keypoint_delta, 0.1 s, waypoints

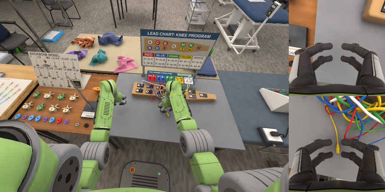R 164 750 404, 0 100 0, 95 0 30, 19, tips 19 -18 130, 18 17 131, -18 18 131, -18 -18 131. L -188 702 438, -1 97 26, 100 0 6, 19, tips 19 18 131, 18 -18 131, -18 -18 131, -18 18 131. Base. Camera 1545, 0 82 57, 100 0 0

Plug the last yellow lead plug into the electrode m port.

R506514488495499500504499502i500500500m500499500r500499500 L501499500503501501494500500t500501500i500500499m500500500r500500499 B500500500
